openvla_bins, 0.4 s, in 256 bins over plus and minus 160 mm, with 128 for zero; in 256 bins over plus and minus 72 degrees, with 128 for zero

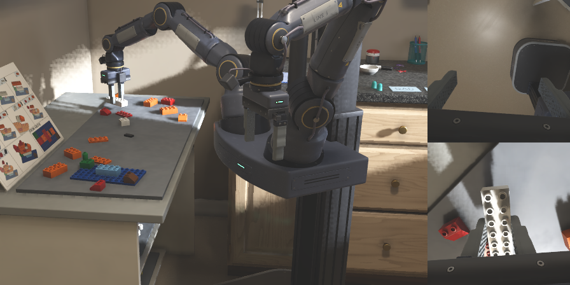R -384 -170 2137, -1 94 34, 66 -25 70, 30. L 103 4 1127, -1 94 34, -41 -31 86, 110. Base. Camera 632, 1 -94 -34

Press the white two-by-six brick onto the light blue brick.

140 146 39 128 120 125 1 128 128 128 128 128 128 255 128 128 128
